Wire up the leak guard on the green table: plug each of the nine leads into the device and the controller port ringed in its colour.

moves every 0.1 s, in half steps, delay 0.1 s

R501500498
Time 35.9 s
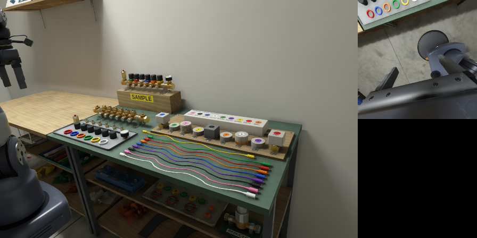C522 R351540453500600499585499448110e379481373

B501497500
B504489500
R504498500 B509479500
B514468500
B518458500
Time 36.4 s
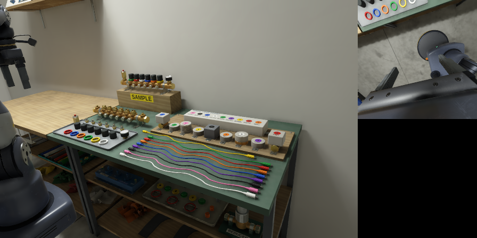C522 R357540452501600499585499448110e383481373

B520451500
B523445500
B524441499
B525439499
B525439500
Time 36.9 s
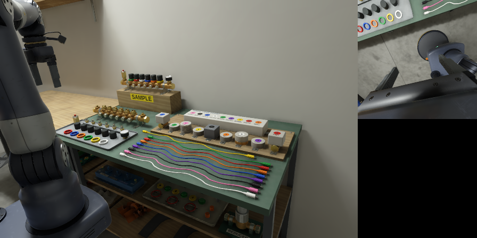C522 R388540447500600499585499447110e412481368

B525441500
B523446500
B521451500
B517459500
B513468499
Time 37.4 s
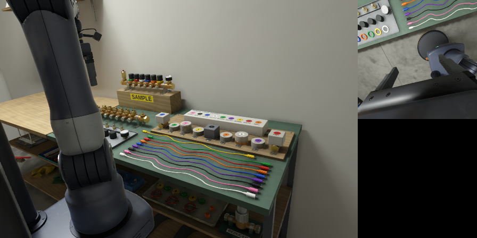C522 R420540442500600499585500447110e445481363

B509478500
B505488500
hold
hold
hold
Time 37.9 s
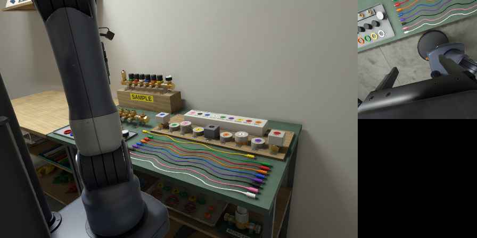C522 R428540441500600499585500447110e456481361

hold
hold
R503504499
R501516498e500518500
R501532498e500536500
R501546498e500544500
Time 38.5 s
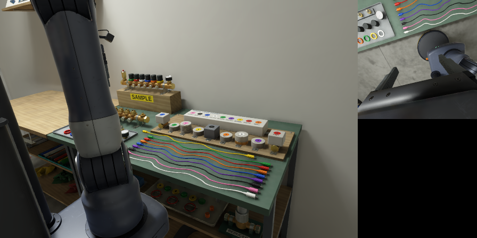C522 R428543441500600499585499447110e456483361

R502552501e500542500
R502550501e500542500
R503544499e500542500
R501538498e500542500
R501540498e500542500
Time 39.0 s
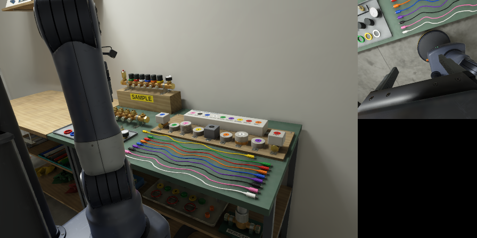C522 R428555441500600499585499447110e456494361

R501536498e500542500
R503524499e500538500
hold
hold
hold
